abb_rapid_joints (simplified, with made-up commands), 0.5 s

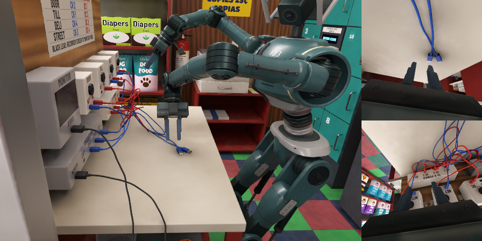R joints 130 38 -120 100 -91 62 -118, 572 -186 248, 57 -1 -82, 2 100 1, 50. L joints 101 10 -118 83 -86 99 -18, 471 132 57, -3 56 -83, -100 -4 0, 29. Torso joints 401. Base. Camera 517 938 456, -8 -92 -38, -100 7 4
T_ROB_R: MoveAbsJ [129.5,38.1,-120.5,99.7,-91.1,62.5,-118.1], v10, fine, tool0;
T_ROB_R: g_MoveTo 49.8;
T_ROB_L: MoveAbsJ [100.9,9.7,-117.8,83.5,-86.0,98.7,-18.2], v10, fine, tool0;
T_ROB_L: g_MoveTo 28.6;
Set_torso [400.9];
Set_base [0.0,0.0,0.0];

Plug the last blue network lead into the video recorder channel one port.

T_ROB_L: MoveAbsJ [99.7,14.6,-119.1,87.8,-85.4,97.8,-11.4], v100, fine, tool0;
